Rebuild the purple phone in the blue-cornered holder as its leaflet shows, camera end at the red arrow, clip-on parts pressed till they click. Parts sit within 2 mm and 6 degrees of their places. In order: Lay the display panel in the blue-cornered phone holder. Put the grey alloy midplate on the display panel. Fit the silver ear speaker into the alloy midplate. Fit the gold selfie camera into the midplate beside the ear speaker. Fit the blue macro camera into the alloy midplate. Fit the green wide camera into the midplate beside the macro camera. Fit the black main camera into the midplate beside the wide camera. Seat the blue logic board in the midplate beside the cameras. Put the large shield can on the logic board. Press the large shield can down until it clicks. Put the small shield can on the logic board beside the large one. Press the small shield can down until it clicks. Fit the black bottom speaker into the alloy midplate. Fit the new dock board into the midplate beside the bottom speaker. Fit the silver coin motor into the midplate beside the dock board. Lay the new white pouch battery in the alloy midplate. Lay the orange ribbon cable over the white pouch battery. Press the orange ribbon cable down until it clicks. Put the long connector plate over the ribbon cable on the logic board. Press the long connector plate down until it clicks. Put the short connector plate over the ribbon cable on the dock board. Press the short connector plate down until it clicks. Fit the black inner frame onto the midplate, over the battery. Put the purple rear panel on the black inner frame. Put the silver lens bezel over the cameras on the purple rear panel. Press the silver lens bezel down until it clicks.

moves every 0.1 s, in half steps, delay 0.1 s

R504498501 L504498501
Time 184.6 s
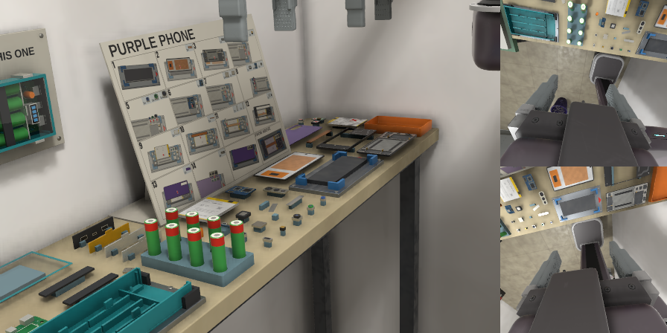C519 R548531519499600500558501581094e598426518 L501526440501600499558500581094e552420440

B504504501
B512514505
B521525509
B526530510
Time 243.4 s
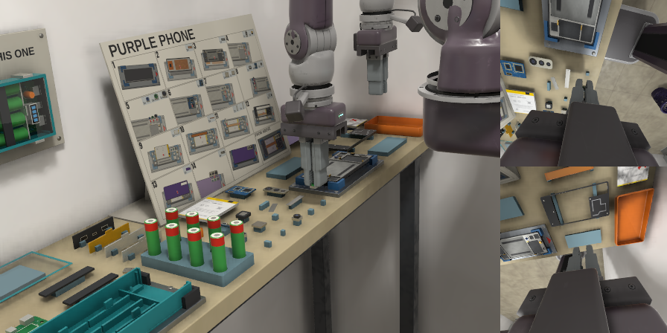C519 R561573570500600500556500583012e585456545 L520593493500600499583500444007e530467480

L533498591
L531498590
L532498588
L531498590
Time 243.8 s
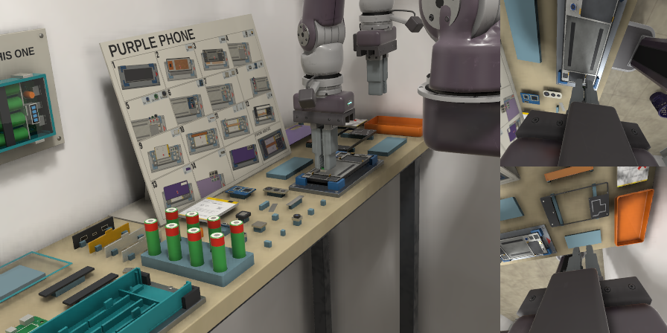C519 R561573570500600500556500583012e585456545 L525593510500600499583500444007e538470489

L532500588
L529502581
L527504573
L520506559
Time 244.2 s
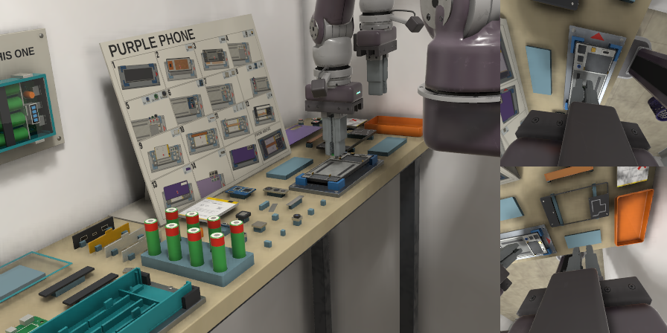C519 R561573570500600500556500583012e585456545 L533593532500600499583500444007e545475497

L514506543
L509504523
L504502509
hold
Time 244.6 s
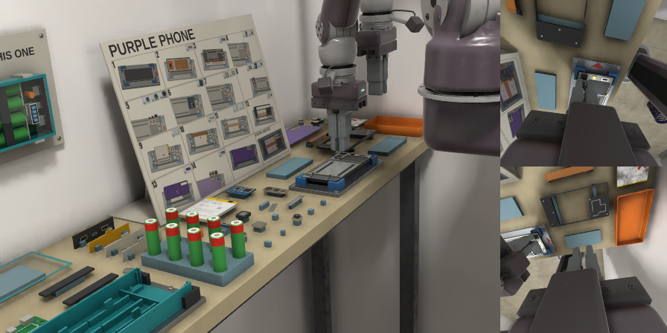C519 R561573570500600500556500583012e585456545 L536595542500600500583500444007e547480501

hold
hold
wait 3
L499502496500498500500
L499504496
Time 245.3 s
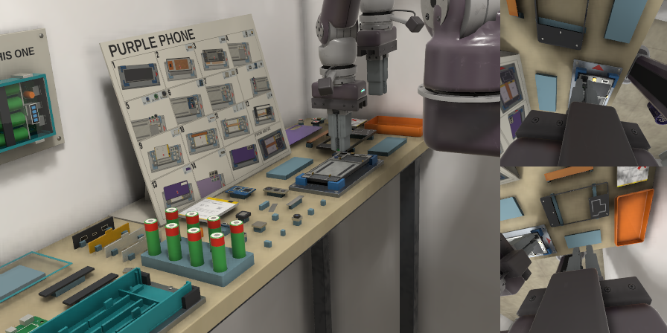C519 R561573570500600500556500583012e585456545 L536595542500600500583500444007e547481501

L499504496
L499504496500498500500
L501504496
L501504496
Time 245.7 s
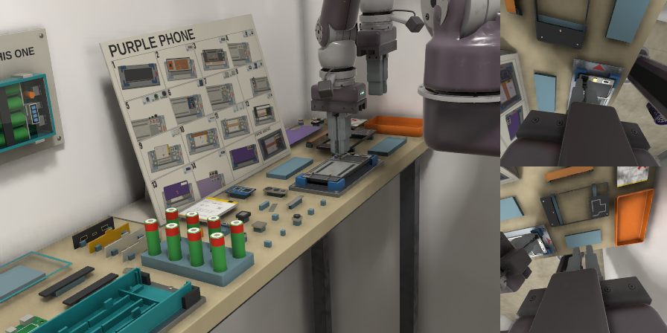C519 R561573570500600500556500583012e585456545 L536596542500600500584500446007e547481502

L500502498
L502500500
hold
L502500500
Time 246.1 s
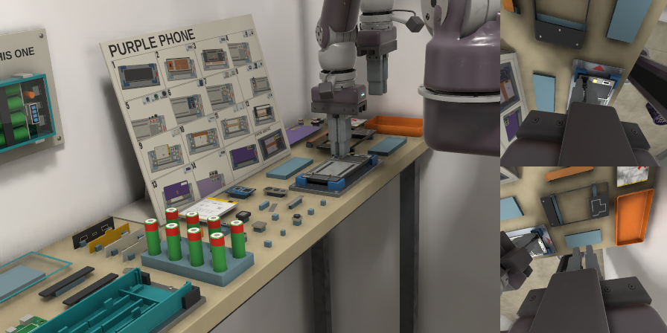C519 R561573570500600500556500583012e585456545 L536597542500600500584500446007e547482502

L500500498
hold
hold
hold
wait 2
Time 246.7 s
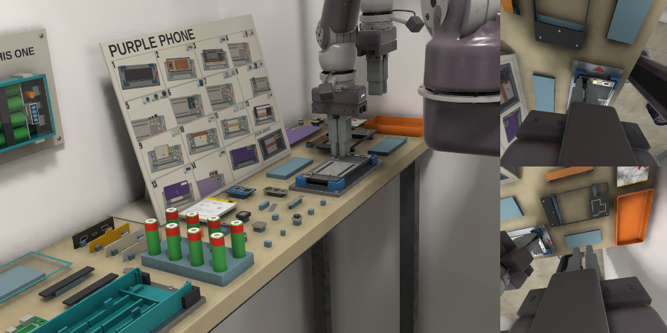C519 R561573570500600500556500583012e585456545 L536597542500600500584500446007e547482502

hold
L501498496500500500510
L501498496500500500504
L500496498
L500490498
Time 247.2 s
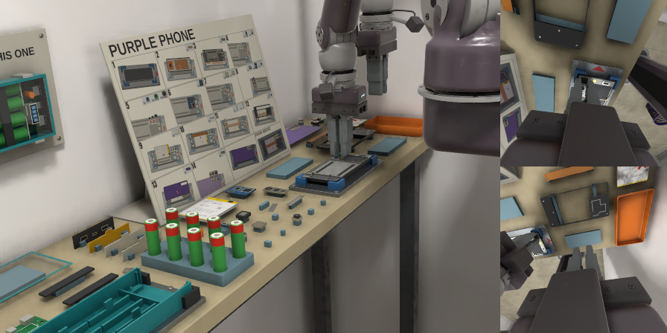C519 R561573570500600500556500583012e585456545 L536597542500600500584500446011e547482502

L499482496
L500476494
L496478483500500500514
L488488464
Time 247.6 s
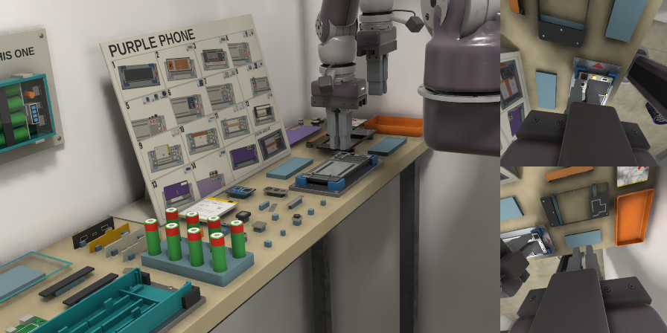C519 R561573570500600500556500583012e585456545 L536594542500600500584500446011e547480501

L479496443
L471498425
L468498414
L467500409500502500500
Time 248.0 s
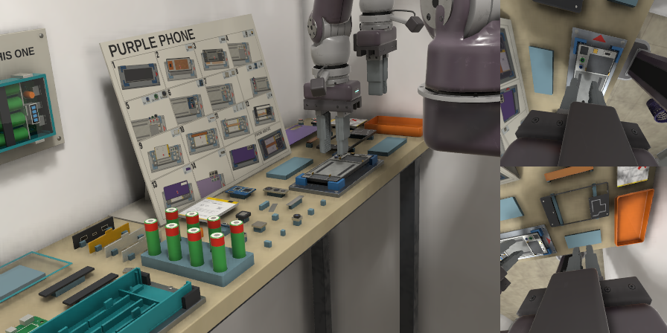C519 R561573570500600500556500583012e585456545 L531592528500600500584500446025e544474496

L467500407
L467498409
L467498409
L467500409
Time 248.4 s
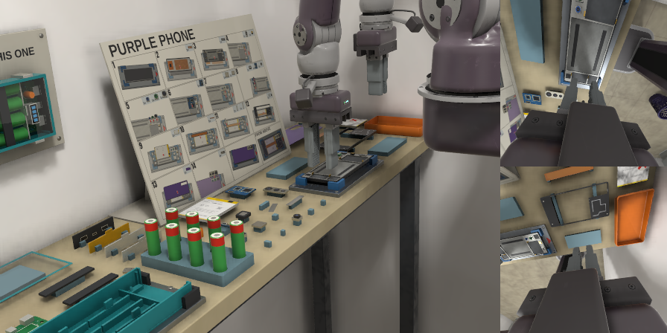C519 R561573570500600500556500583012e585456545 L523592509501600501584500445025e537469487

L467500407
L467500407498500501500
L468506414
L470512420
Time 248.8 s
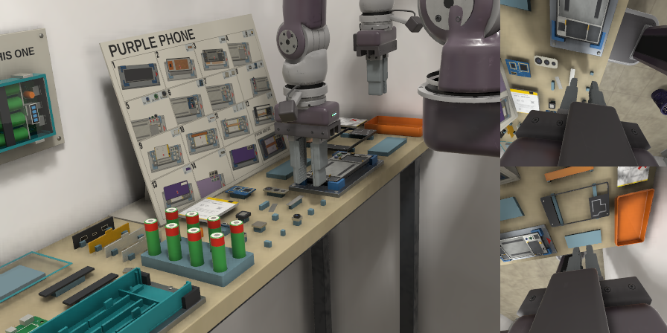C519 R560573570500600500556500583012e585456545 L516593489501600501584500445025e528466477

L476514432
L482514448
L490512465
L495508480
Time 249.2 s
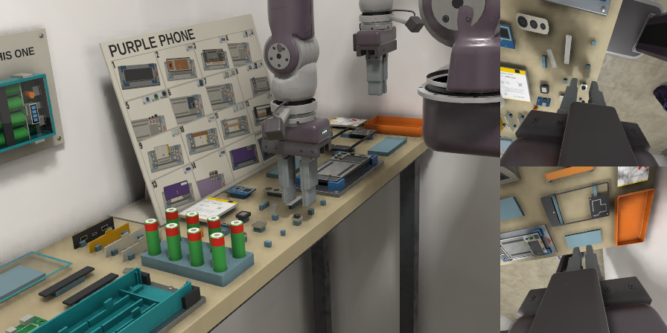C519 R560573570500600500556500583012e585456545 L511595476500600500584500445025e521468470

Le474502512
Le478498515
Le480498516
Le480498514
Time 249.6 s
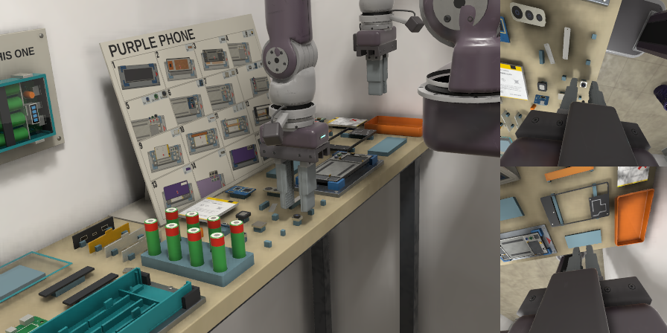C519 R560573570500600500556500583012e585456545 L511596475500600500584500445025e519469469

Le480498514
Le480498514
Le480498514
Le480498514
L502500499
Le482498514
Le480498514
Le480496514
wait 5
Re500500502 L500502498502502500493e505506495
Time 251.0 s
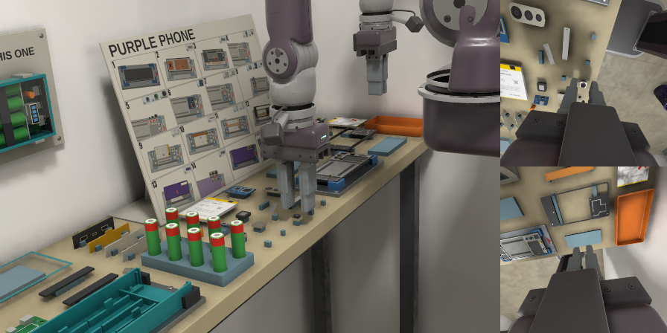C519 R560573570500600500556500583012e585456545 L511597475500600500584500445025e519469469

L500508498
L502510499500500500500
L502508499
L502508499
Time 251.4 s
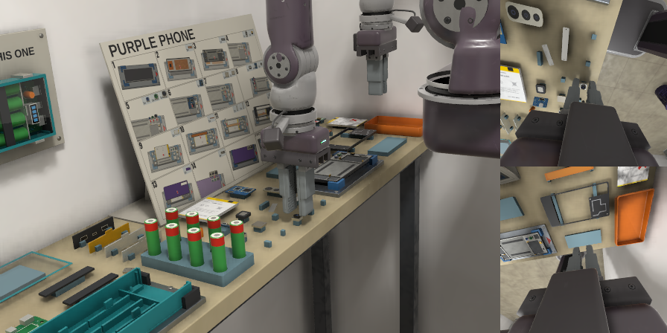C519 R561573570500600500556500583012e585456545 L511598475500600500583500445018e520471468

hold
L500502498
L500500498500500500489
hold
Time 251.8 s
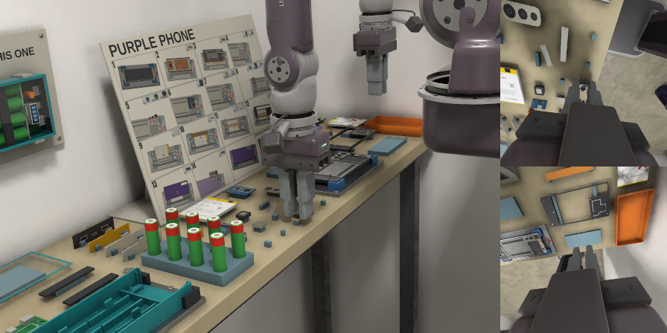C519 R560573570500600500556500583012e585456545 L511600474500600500583500445018e519472469

hold
hold
hold
hold
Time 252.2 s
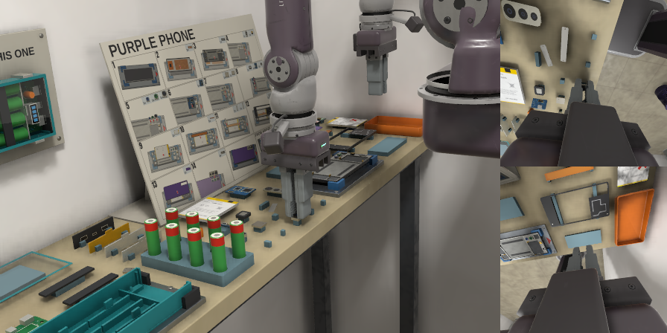C519 R560573570500600500556500583012e585456545 L511599475500600500583500445010e519472469

L502492499
L502482499
L502472500
L503468505
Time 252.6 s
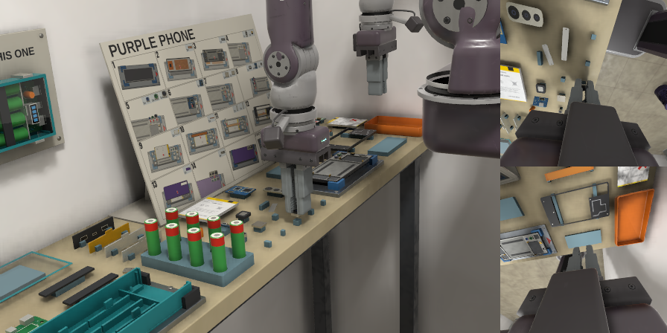C519 R560573570500600500556500583012e585456545 L511597475500600500583500445010e520470468

L511476521
L519488540
L525496564
L533498582
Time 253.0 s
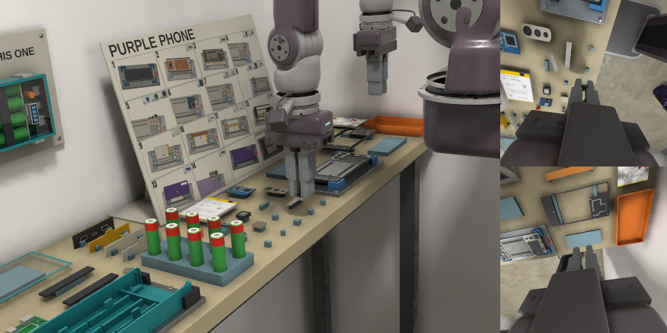C519 R560573570500600500556500583012e585456545 L513593481500600499583500445010e525466470

L539498592
L540498595502500499500
L540498595
L538498594
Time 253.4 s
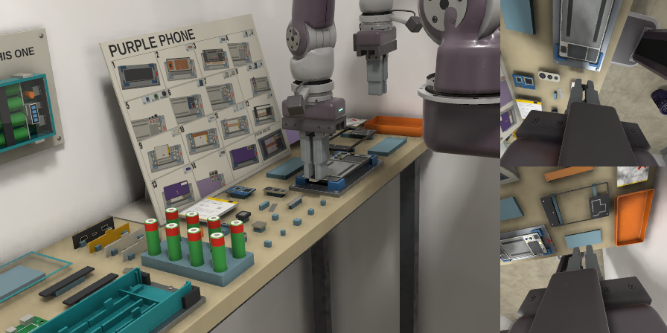C519 R561573570500600500556500583012e585456545 L521593501499600499583500445010e533468481

L538500594
L540500595
L538498594
L539498592
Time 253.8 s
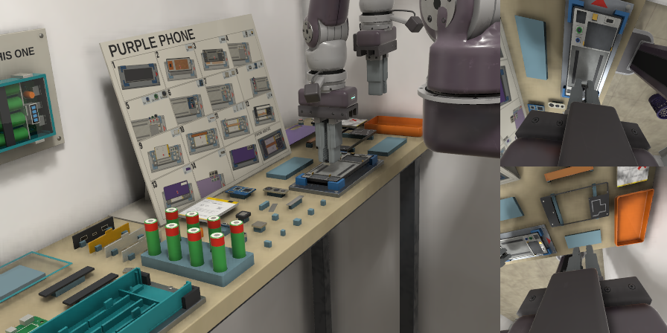C519 R561573570500600500556500583012e585456545 L529593522499600499583500445010e541472491

L536502585
L532506578
L524506562
L517506541
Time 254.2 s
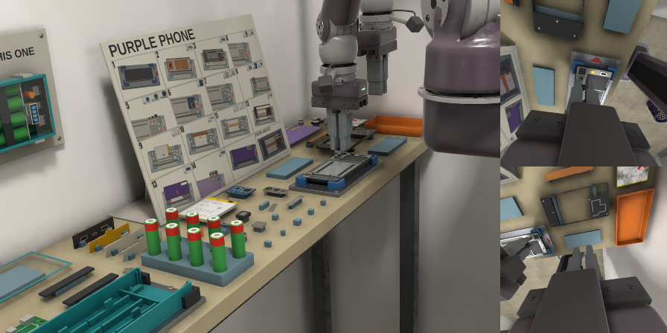C519 R561573570500600500556500583012e585456545 L536594539499600499583500445010e547479499

L511504523502500499500
L506502510
hold
hold
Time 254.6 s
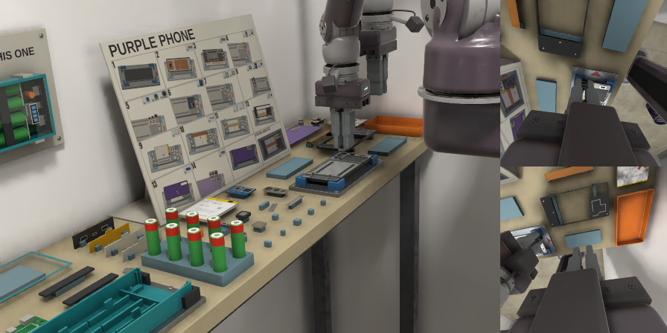C519 R561573570500600500556500583012e585456545 L538595546500600500583500445010e549483502

L500498498
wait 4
L499498496
hold
hold
hold
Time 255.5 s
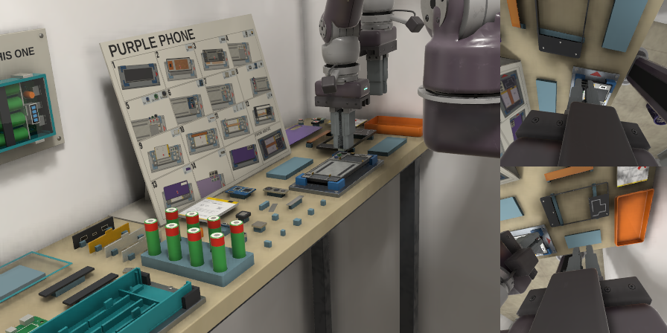C519 R561573570500600500556500583012e585456545 L538595545500600500583500445010e549483502

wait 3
L501500496
L501504496500498500500
L499506496500496500500
L499504496
L501504496502498500500
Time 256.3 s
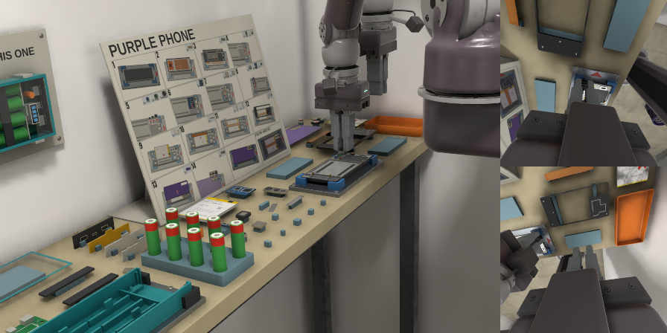C519 R561573570500600500556500583012e585456545 L538596545500600500584500446010e549483502

L500504498
hold
L502500500
hold
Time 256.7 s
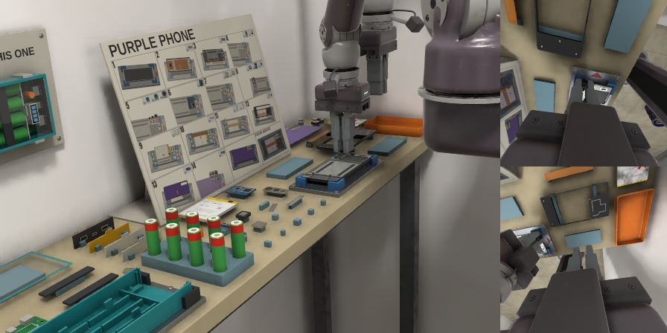C519 R561573570500600500556500583012e585456545 L538597545500600500585500447010e549484502

L502500500
hold
L500498498
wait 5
L500498498500500500510
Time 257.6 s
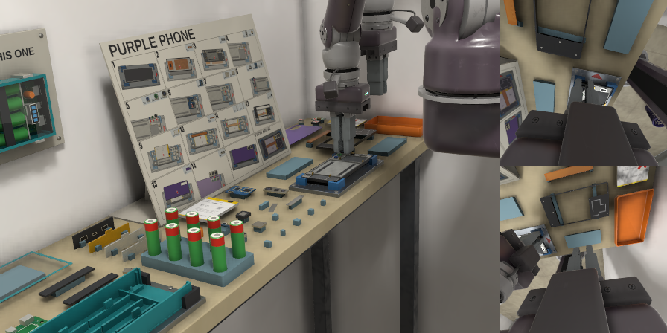C519 R561573570500600500556500583012e585456545 L538597545500600500585500447010e549484502

L500498498500500500503
L501496496
L501490496
L499482496500498500500
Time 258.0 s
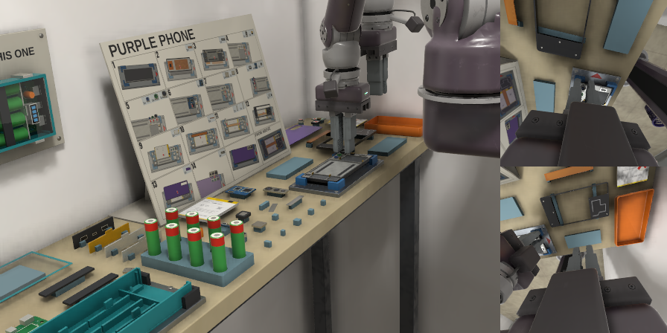C519 R561573570500600500556500583012e585456545 L538597545500600500585500447013e549484502

L499476496500496500500
L494480492498488500535
L485488484498474500500
L475496475498466501500
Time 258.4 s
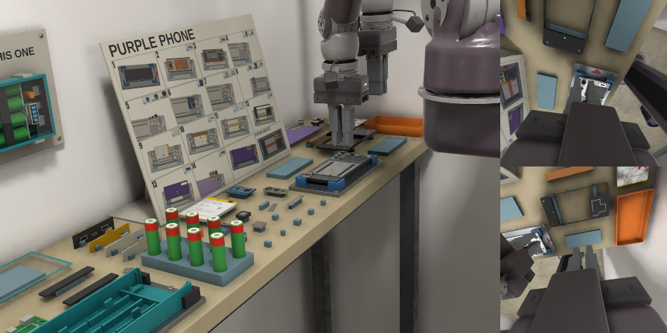C519 R561573570500600500556500583012e585456545 L537593544500600499588500453028e549481501

L467498467498464501500
L462498464498466501500
L460498461496466501500
L458498461496464501500
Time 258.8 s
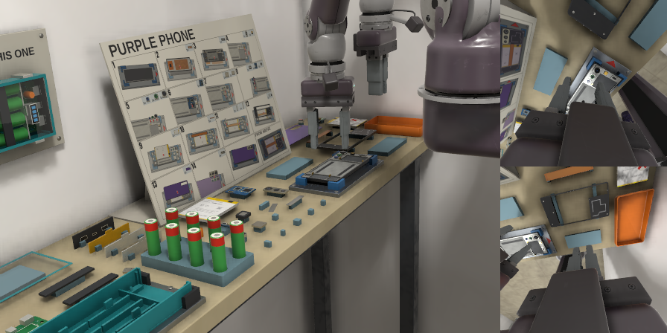C519 R561573570500600500556500583012e585456545 L529592538500600498598500479048e544479498

L460498463496464501500
L460500461496464501500
L460500461496466499500
L460498461496464499500
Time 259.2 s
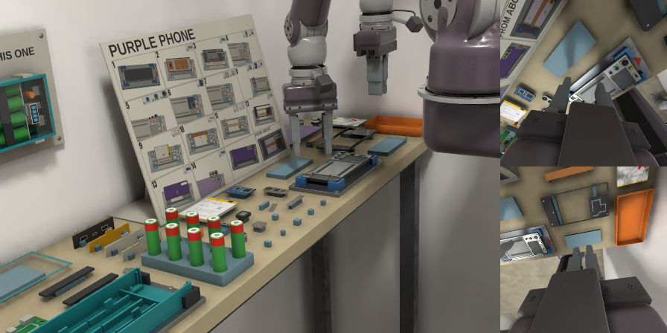C519 R561573570500600500556500583012e585456545 L520593530501600495600500506048e538478495

L460498461496464501500
L460498461496466501500
L460498461498466500500
L458498463498464500500
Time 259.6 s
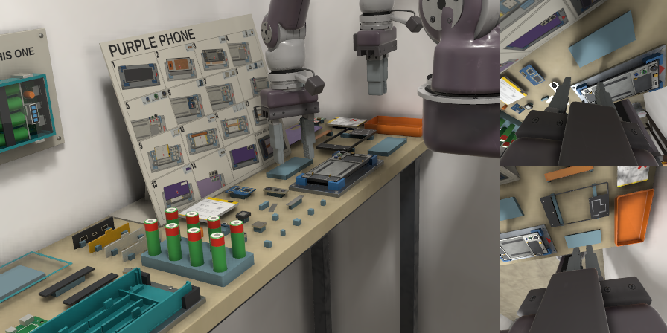C519 R561573570500600500556500583012e585456545 L511592521503600492594500533048e532477491

L458498463496464499500
L460500463496464499500
L460500461496464499500
L462502464496466499500
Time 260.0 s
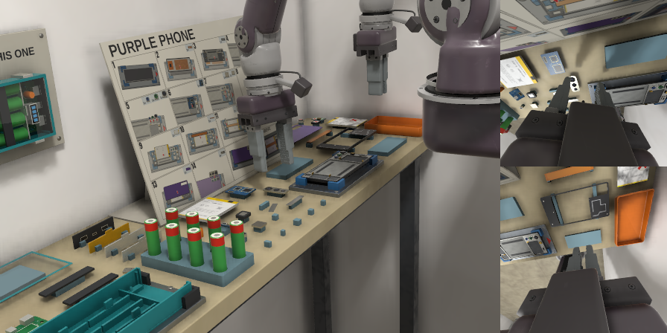C519 R561573570500600500556500583012e585456545 L503592514506599492583500555048e525478487

L465508467499466498500
L472512472499466498500
L477512478498468500500
L485508486498476500500
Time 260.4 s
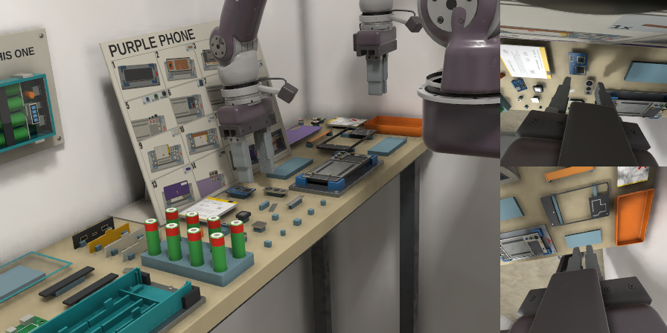C519 R560573570500600500556500583012e585456545 L495595507511599492563500578048e518480483

L494504492498486500500
L499502496500494500500
hold
hold
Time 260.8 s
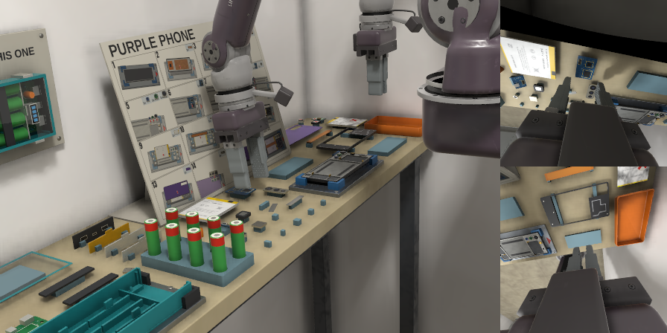C519 R561573570500600500556500583012e585456545 L493596505512599492555500583048e516481482

hold
hold
hold
hold
L502498499
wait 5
L501506496500500500493
L503514497
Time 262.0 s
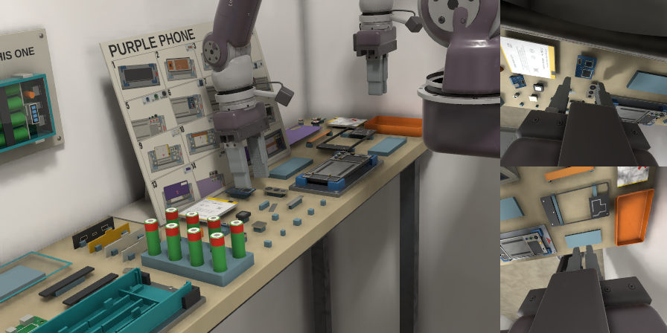C519 R560573570500600500556500583012e585456545 L493596506512599493555500583048e516481482

L503516497500498500500
L501514496
L501510496
L503506497
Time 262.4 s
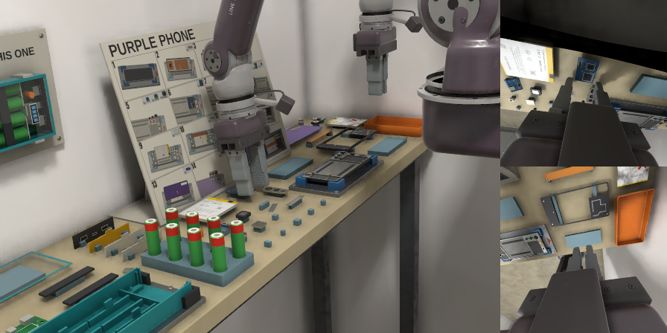C519 R560573570500600500556500583012e585456545 L493599505512599492555500584041e515483482

hold
L500498498
L500498498500500500487
hold
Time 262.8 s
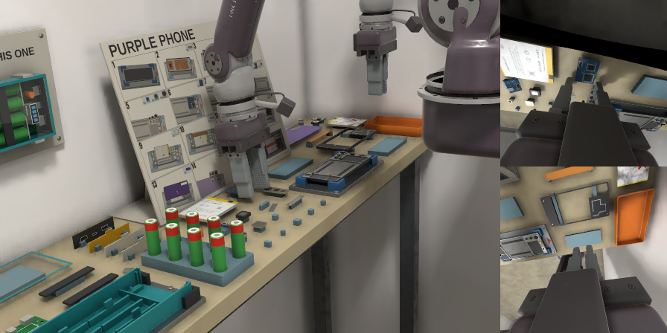C519 R561573570500600500556500583012e585456545 L494600505512599492555500584041e515484483

hold
hold
L500498498500500500492
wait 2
L502490499
L502482499
L502472499
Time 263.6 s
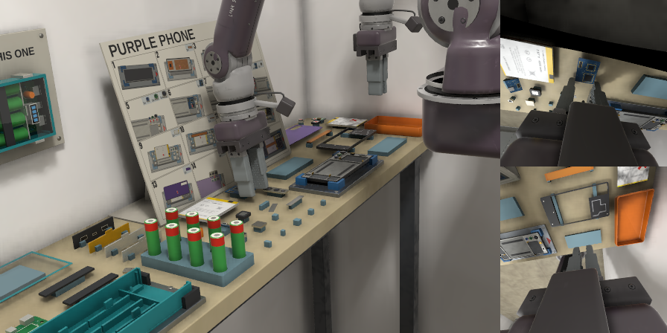C519 R560573570500600500556500583012e585456545 L494600505512599492555500584033e515483482

L506466501
L521474507
L539486516
L561494528
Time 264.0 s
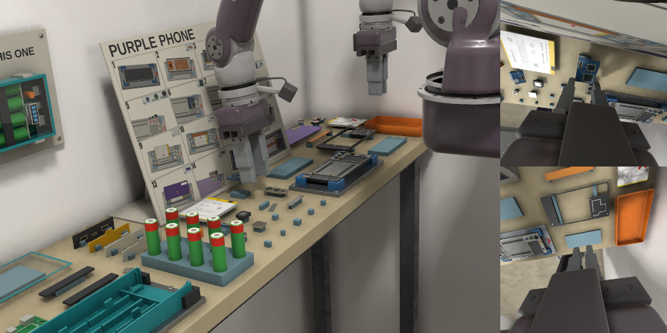C519 R560573570500600500556500583012e585456545 L495594506512599492555500584033e518479482

L576498535
L583498539
L587498538
L587498538
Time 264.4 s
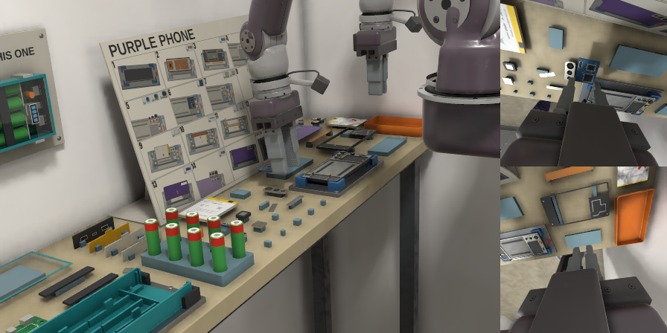C519 R561573570500600500556500583012e585456545 L511593513511599492555501584033e527477487

L587500538
L585500540
L583500539
L580502536
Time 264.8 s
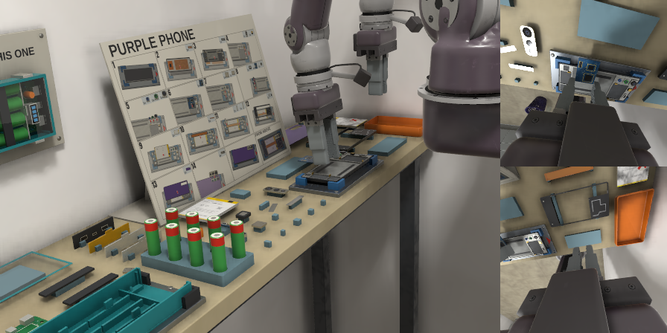C519 R561573570500600500556500583012e585456545 L530593522511599492555501584033e539476493

L572504532
L556506524
L539506518
L522504510
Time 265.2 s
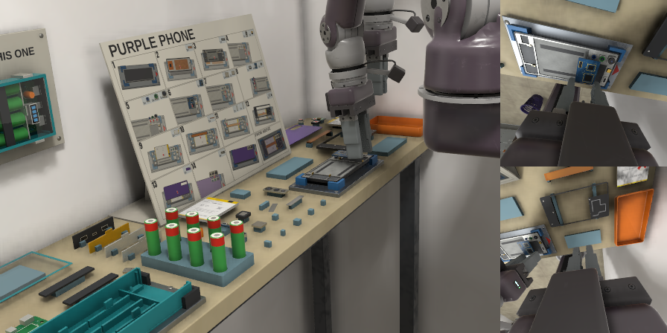C519 R561573570500600500556500583012e585456545 L545594530511599492555501584033e548478498

L512502503
hold
hold
hold
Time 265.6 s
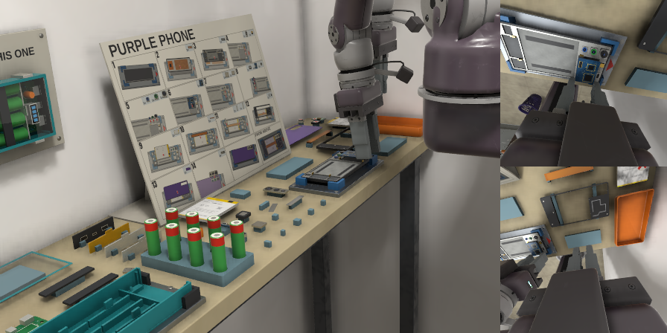C519 R561573570500600500556500583012e585456545 L548595531512599492555500584033e550479499

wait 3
L500500498
hold
L499502498
hold
L500502498
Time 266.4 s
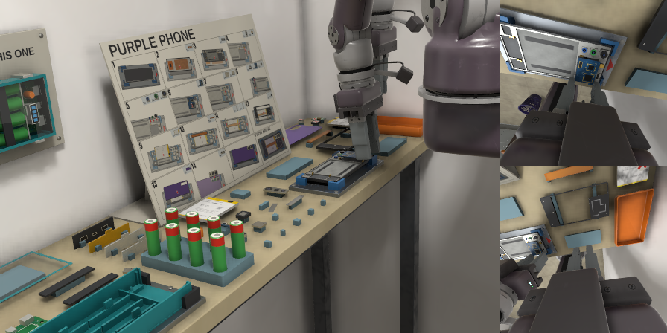C519 R561573570500600500556500583012e585456545 L548596532512599492555500584033e550479499

L500502498
L501502496
L503502497
hold
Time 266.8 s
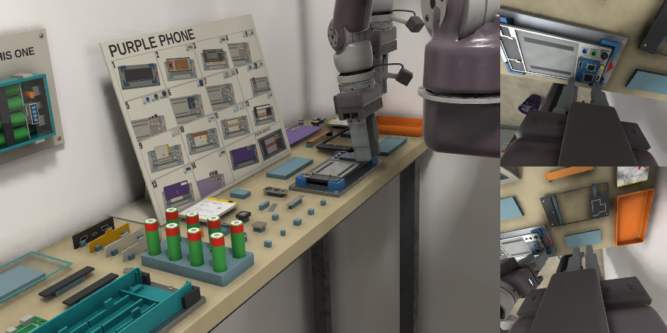C519 R561573570500600500556500583012e585456545 L548596532511599492555500584033e550480499

L503500497
hold
L499500498
hold
L500500498
